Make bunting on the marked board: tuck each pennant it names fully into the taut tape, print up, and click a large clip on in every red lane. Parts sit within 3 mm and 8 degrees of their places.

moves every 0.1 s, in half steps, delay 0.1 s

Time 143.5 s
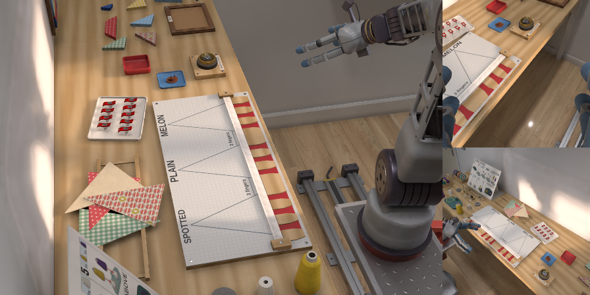C541 R564698577436556552565505576126t518426647i518574647m482574647r482426647e604619461

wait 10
B500501496
B500503486
B500505471
B500507457
B500509446
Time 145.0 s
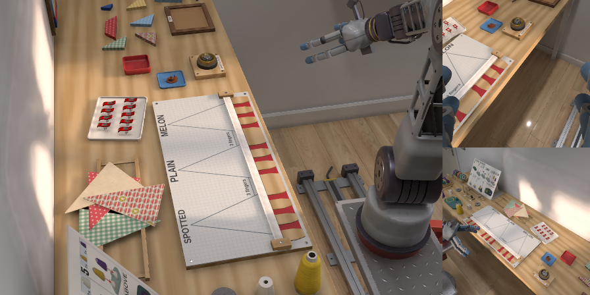C541 R570698582439556556570505572126t518426647i518574647m482574647r482426647e603619463

B499511437
B498512430
B498513425
B497513425
B496512428
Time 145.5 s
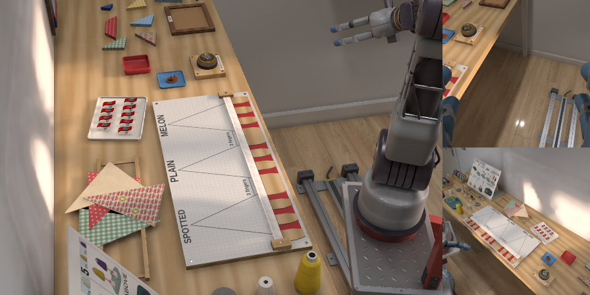C541 R596698600455556569585505552126t518426647i518574647m482574647r482426647e598619476

B497510434
B497508441
B497506452
B497505465
B498503479
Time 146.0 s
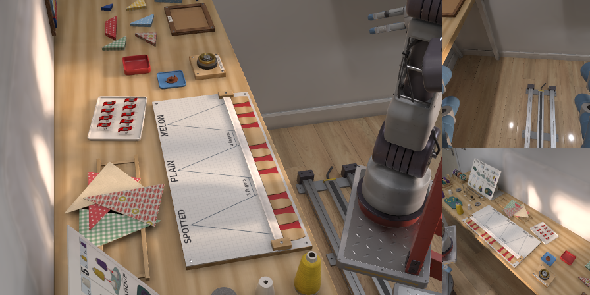C541 R625698611472556577595505531126t518426647i518574647m482574647r482426647e599619491

hold
hold
hold
hold
R492500503500498500500t500501500
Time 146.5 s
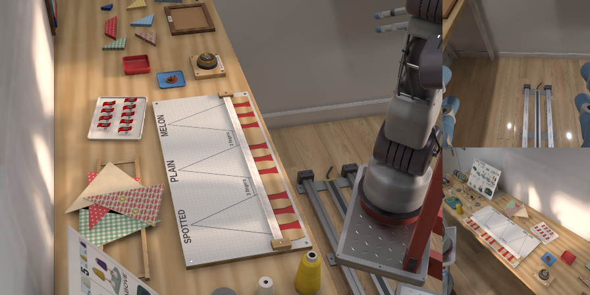C541 R627698612473556578595505530126t518426647i518574647m482574647r482426647e599619492

R480502508498494499500t500504500i500496500m500496500r500504500
R462504515496488498500t500507500i500493500m500493500r500507500
R444506520495480497500t500510500i500490500m500490500r500510500
R424508524493470497500t500510500i500489500m500489500r500510500
R407510527492464494500t500509500i500489500m500489500r500511500
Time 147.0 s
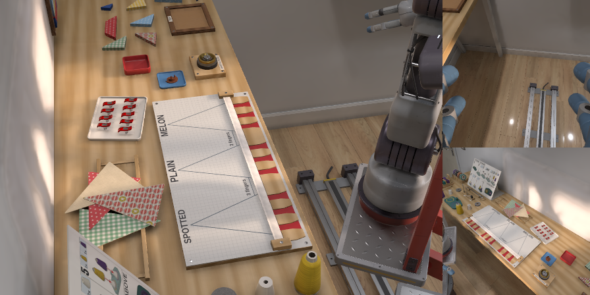C541 R614699616463560571590504544110t518437647i518563647m482563647r482437647e603618495

R395512525492462494500t500506500i500489500m500489500r500511500
R390514521492462494500t500505500i500489500m500489500r500511500
R389514514494462495500t500505500i500489500m500489500r500511500
R387512508495462493500t500506500i500496500m500496500r500504500
R386514501495464493500t500508500i500496500m500496500r500504500
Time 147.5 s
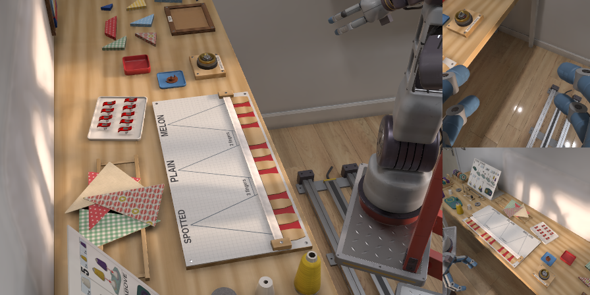C541 R585703620447568551570502571086t518447647i518548647m482548647r482452647e609617505

R386516497495464493500t500501500i500499500m500499500r500501500
R388516489495462491500t500503500i500488499m500488499r500512499
R388516484495464491500t500498500i500499500m500500499r500500499
R389516478497466492500t500503500m500501500r500499500
R389516472497466492500t500504500r500496500
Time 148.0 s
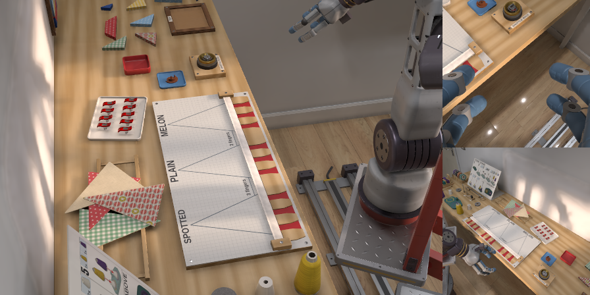C541 R557707616440574531547501588077t518450647i518542647m482543646r482457646e609617514

R392516466497466492500m500502500
R394516463497466492500
R395516456500468491500
R397518451500468491500
R401518446502468492500
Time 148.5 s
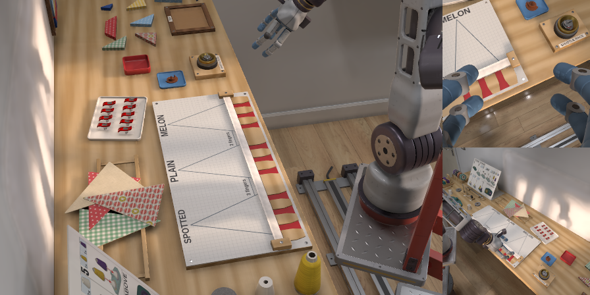C541 R525712604441580510515499599076t518454647i518546647m482546646r482454647e602618524

R404518441502468492500
R407516436502470492500
R408518432502470492500
R412518429501470494500
R416518425503472495500
